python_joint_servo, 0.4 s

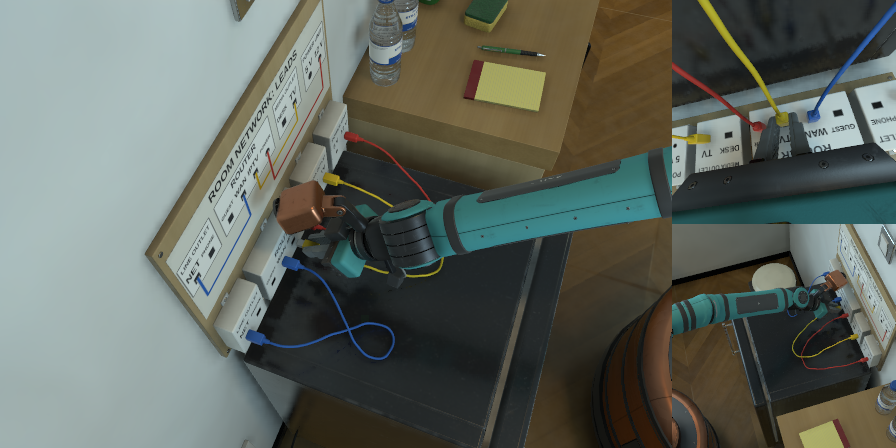R joints -9 21 100 -48 16 57, 970 104 94, 76 -8 -65, 10 99 0, 15. Camera 755 530 976, 19 -47 -86, -96 -27 -6
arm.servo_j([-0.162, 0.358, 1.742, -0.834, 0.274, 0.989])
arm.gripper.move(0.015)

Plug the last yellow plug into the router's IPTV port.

arm.servo_j([-0.158, 0.375, 1.717, -0.795, 0.279, 0.948])
arm.gripper.move(0.000)
